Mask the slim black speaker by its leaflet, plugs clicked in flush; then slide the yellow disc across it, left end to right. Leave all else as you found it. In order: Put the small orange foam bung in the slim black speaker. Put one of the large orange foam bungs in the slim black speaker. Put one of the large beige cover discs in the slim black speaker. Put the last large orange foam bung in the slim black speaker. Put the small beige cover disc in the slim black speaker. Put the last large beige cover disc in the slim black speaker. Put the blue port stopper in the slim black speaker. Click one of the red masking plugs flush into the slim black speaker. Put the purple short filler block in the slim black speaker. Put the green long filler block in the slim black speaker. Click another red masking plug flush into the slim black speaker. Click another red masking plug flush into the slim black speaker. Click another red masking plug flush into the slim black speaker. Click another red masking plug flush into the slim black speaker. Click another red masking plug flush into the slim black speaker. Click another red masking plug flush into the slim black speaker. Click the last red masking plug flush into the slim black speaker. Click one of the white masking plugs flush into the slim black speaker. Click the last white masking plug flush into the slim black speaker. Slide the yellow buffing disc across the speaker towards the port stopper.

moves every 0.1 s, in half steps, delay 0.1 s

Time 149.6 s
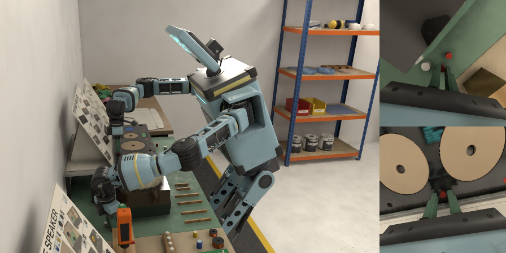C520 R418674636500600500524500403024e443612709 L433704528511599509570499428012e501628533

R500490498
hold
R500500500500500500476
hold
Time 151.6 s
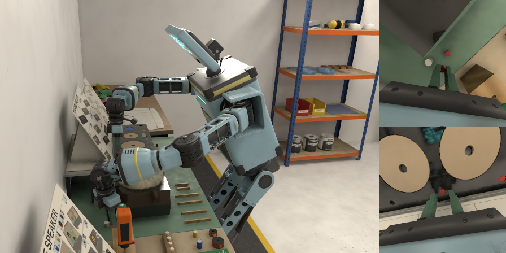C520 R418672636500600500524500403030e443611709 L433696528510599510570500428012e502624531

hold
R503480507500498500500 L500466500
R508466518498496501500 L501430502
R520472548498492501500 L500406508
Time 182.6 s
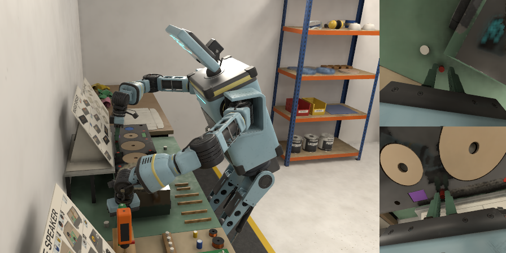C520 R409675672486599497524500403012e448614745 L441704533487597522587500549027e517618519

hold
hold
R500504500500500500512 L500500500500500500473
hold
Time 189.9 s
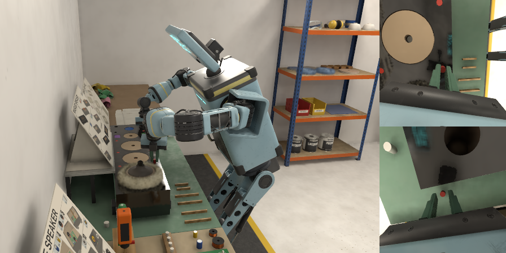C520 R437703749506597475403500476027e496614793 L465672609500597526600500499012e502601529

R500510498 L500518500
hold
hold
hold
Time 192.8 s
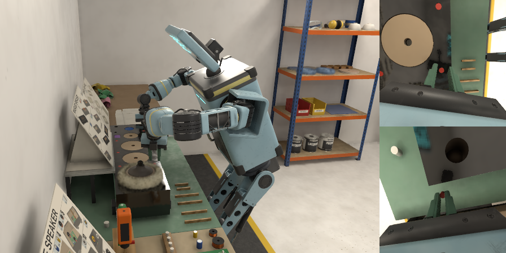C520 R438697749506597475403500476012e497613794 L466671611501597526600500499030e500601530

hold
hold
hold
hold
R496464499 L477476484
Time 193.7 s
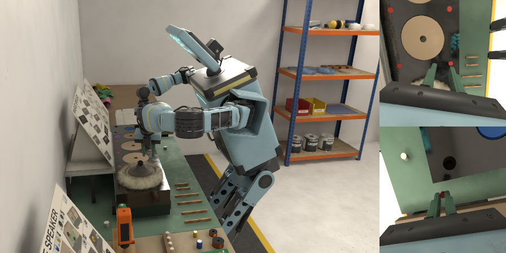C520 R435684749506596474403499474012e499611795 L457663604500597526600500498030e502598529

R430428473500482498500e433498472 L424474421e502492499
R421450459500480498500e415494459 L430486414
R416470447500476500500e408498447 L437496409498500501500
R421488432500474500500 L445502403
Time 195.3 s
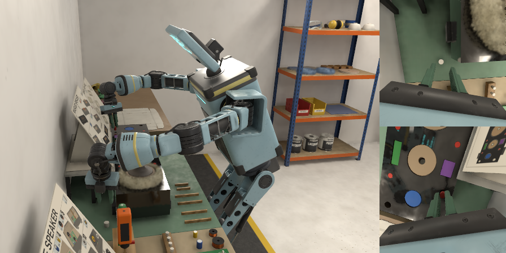C520 R401670703518597481428500431012e454613758 L427682534500596526600500498034e501613529

L500576500
L500542500
L500514500
hold
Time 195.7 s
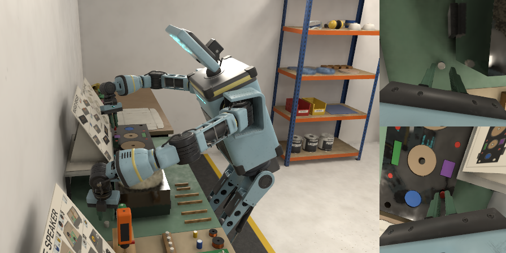C520 R401670703518597481428500431012e454613758 L427698534501597526600500498034e499623533

hold
R502510500 L499508506
R504516501 L498514510
R502516500 L498520508
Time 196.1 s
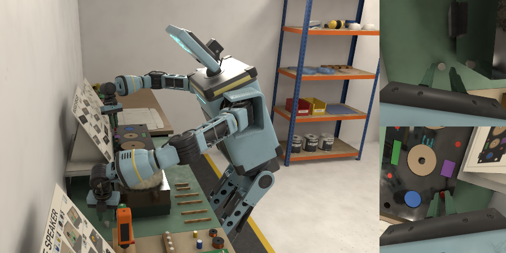C520 R402671703518597481428500431012e454613758 L426700535500597526600500498034e499623533

R500512500 L498520501
R500516498 L500518500
R500518498 L500510500
R500512500
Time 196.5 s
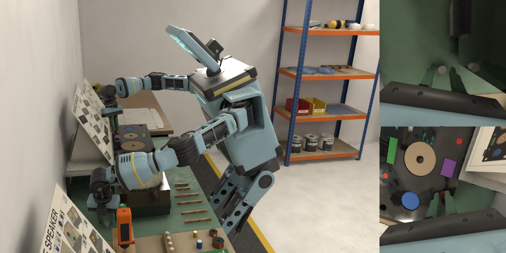C520 R402674703518597481428500431012e454614758 L426703536500597526600500498034e498625535

hold
hold
R500504500500500500512 L500500500500500500466
hold
hold
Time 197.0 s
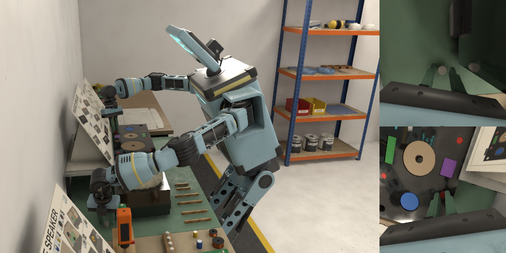C520 R402675703518597481428500431016e454615758 L426704536500597526600500498026e498626535

hold
R503490497
R510472492
R511468490500500500476
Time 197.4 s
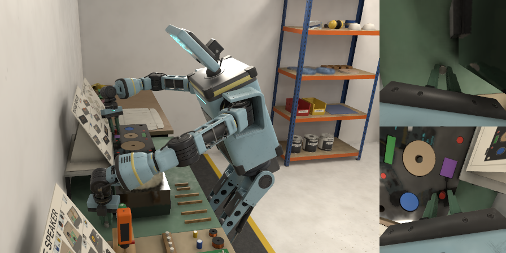C520 R402675703518597481428500431024e454615758 L426704536500597526600500498018e498626535

hold
hold
hold
R500500500
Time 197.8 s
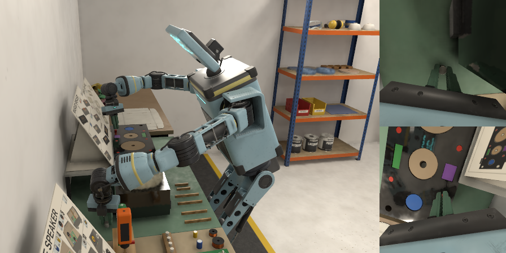C520 R403671702518597481428500431000e455613759 L426704536500597526600500498018e498626535

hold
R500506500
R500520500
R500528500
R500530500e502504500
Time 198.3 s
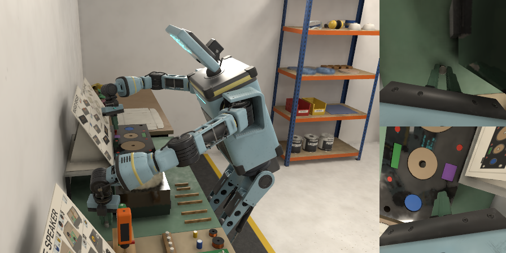C520 R403673702518597481428500431000e455614759 L426704536500597526600500498018e498625535

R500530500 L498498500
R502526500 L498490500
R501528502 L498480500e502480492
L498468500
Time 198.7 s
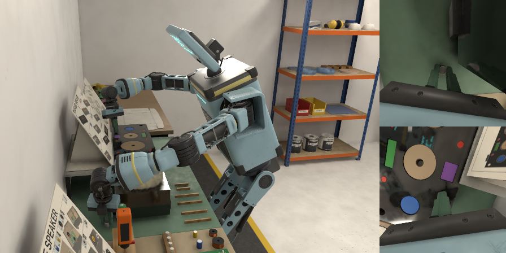C520 R403676701518597481428499431000e454615758 L426703536500597526600500498018e498625535

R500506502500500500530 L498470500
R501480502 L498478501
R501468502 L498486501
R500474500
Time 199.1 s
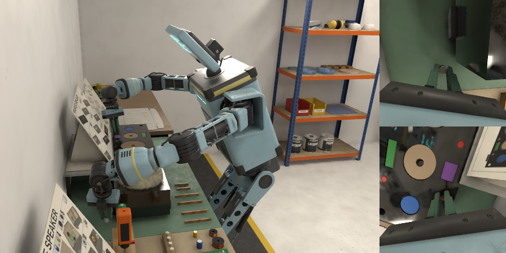C520 R403675702518597481428500431018e455614759 L426697535500597526600500498018e499621533

hold
hold
hold
hold
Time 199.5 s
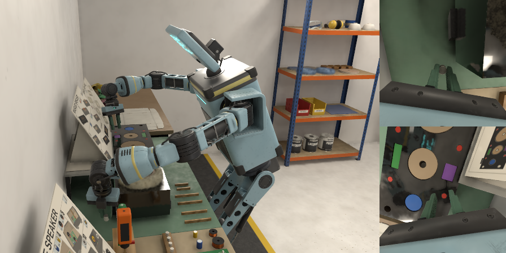C520 R403671702518597481428499431030e455613759 L426696536500597526600500498018e499620533

hold
R515488495505500503500 L500464500
R531478491509500506500 L500426502
R546482488512500511500 L500400500
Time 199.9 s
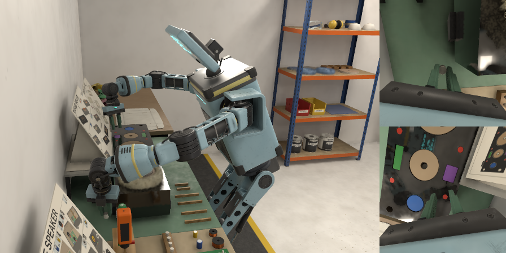C520 R405670701516597483428500431030e455613760 L426691536500597526600500498018e499619532

R550496487513500513500 L503396507e511446486
R533500489510500509500 L502396525e511444488
L506406546e511452490
R500502500 L510424570e512460493
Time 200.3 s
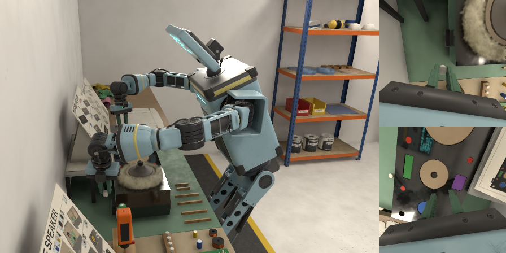C520 R414668698509599491428500431030e457610763 L427668539500597526600500498018e503607528

L512440589e507464497
L515464602
L516484608
L515492610502500500500
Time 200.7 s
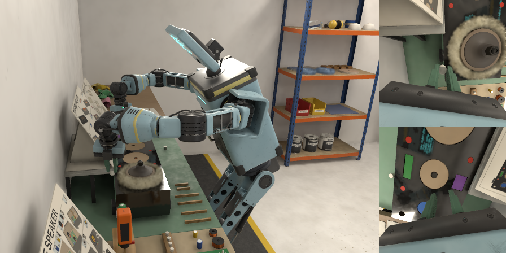C520 R413668699509599491428500431030e457611763 L430658559501597525600500498018e504600527

L515498610e482490516
L517500611e477490521
L517500611502500500500e474492525
L518510609e466496533
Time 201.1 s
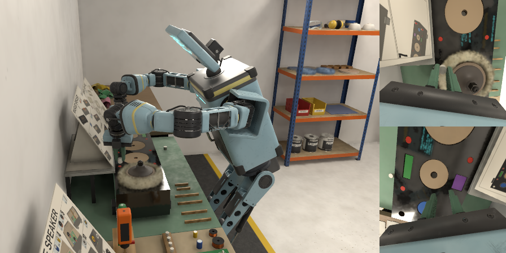C520 R413668699509599491428500431030e457611763 L433657583500597525600500498018e500598531

L515520604e465502535
L513532585e467506533
L511538560
L503524530502500500500
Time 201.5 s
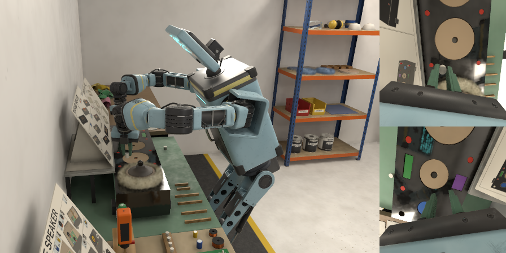C520 R413668699509599491428500431030e457611763 L436662604501597525600500498018e493598538

hold
L500500500
hold
hold
B499498500
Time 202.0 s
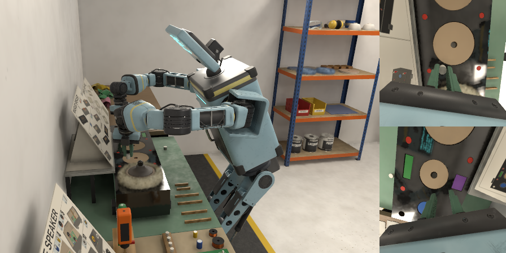C520 R413668698509599491428500431030e457611763 L437664606500597526600500498018e492599540

B498493500
B497488500
B496484500
B495480500
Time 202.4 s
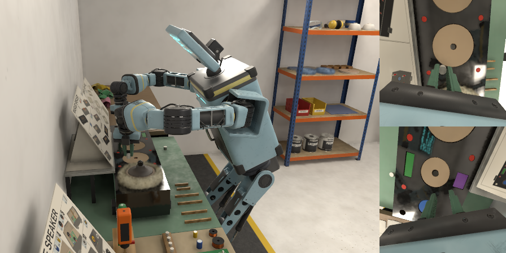C520 R414668701509599491428500431030e457611766 L437664608500597526600500498018e492599542

B494475500
B493472501
B492469501
B491467500
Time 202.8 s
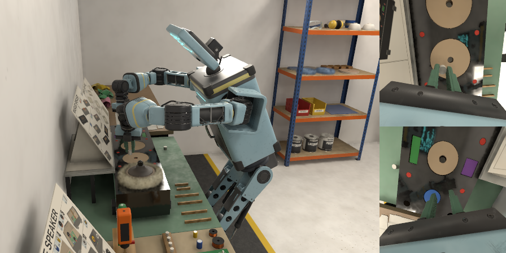C520 R414668712509599491428500430030e457611777 L437664619500597526600500498018e492599553

B491465500
B491464500
B490463501
B490463501
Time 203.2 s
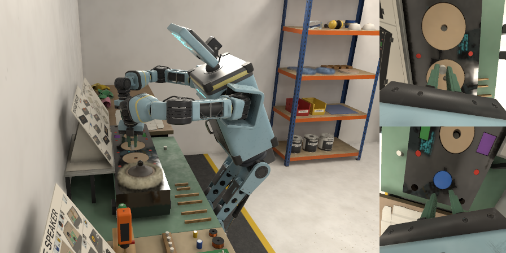C520 R414668727509599491428500430030e458611792 L437664635500597526600500498018e492599568

B491463500
B491464500
B491466500
B492469500
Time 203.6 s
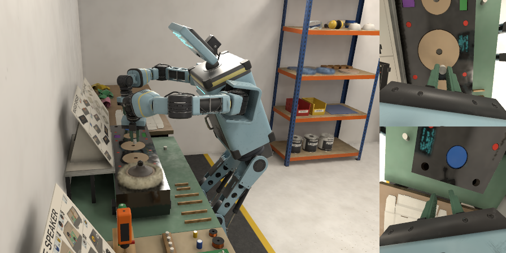C520 R414668744509599491428500430030e458611809 L437664651500597526600500499018e493599585

B493472500
B494476501
B494479501
B495483500
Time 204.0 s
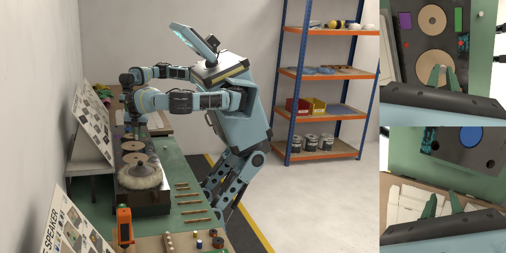C520 R414668757509599491428500430030e458611822 L438664664500597526600500499018e493599598

B497488500
B498493500
hold
hold
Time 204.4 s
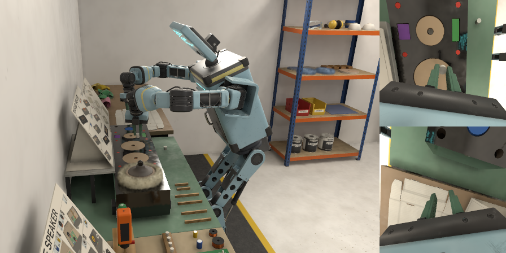C520 R414668763509599491428500430030e458611827 L438664670500597526600500499018e493599604

hold
hold
hold
R527500480501500502500
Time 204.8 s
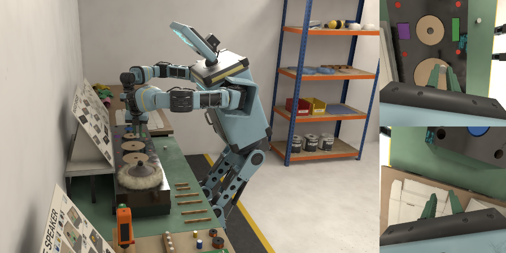C520 R414668762509599491428500430030e458611827 L438664670500597526600500499018e493599604

R557500458503500503500
R577502446503500503500
R582504441503500503504
R585504438505500503500
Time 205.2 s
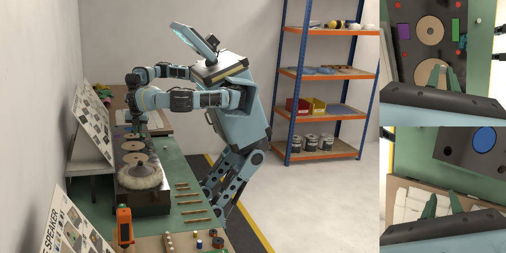C520 R425668755507599492428500430030e458611827 L438664670500597526600500499018e493599604

R587506439505500503500e479496466
R587510439503500503500
R585514438503500503500
R584522440505500503500
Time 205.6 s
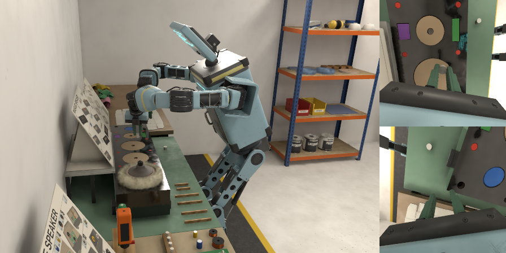C520 R444670741504600496428500430034e454611820 L438664670500597526600500499018e493599604

R580530441505500503500
R575546446503500503500
R565562452501500502500e481534432
R550580465501502502500e489544442
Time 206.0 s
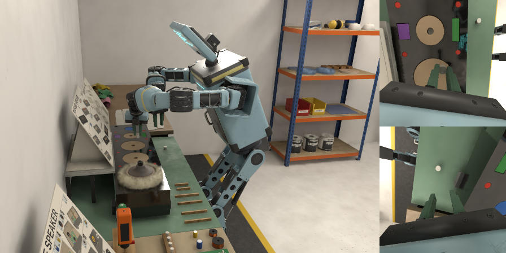C520 R461677729501600499428500430034e448615805 L438664670500597526600500499018e493599604

R535590475e498554456
R520588486e506556475
R508572494e507542487
R502542499
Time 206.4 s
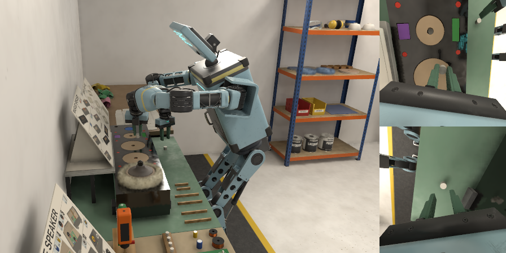C520 R470695723501600500428500431034e447626795 L438664670500597526600500499018e493599604

hold
hold
hold
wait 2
R499508496502498500500
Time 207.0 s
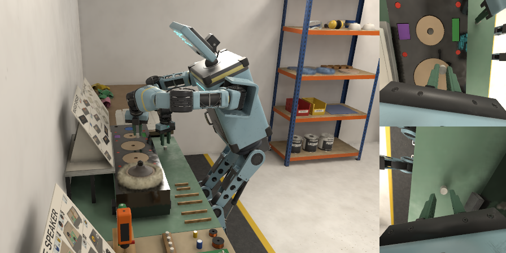C520 R470700723501600500428500431034e447629795 L438664670500597526600500499018e493600604

R499514494
R499520496
R500520498500500502500 L499500506
R500514500 L499500531
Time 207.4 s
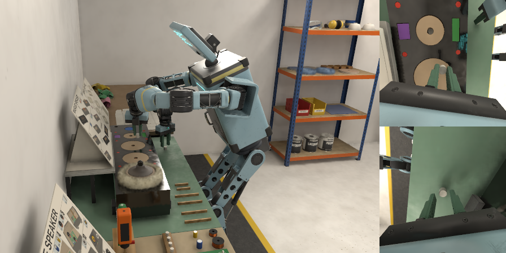C520 R470703722500600501428501430034e447631793 L438664670500597526600500499018e493600604

R500508500500500500466 L496500561
L493500583
R500498500 L492500593e461496561
R503482503 L493500597e461492569
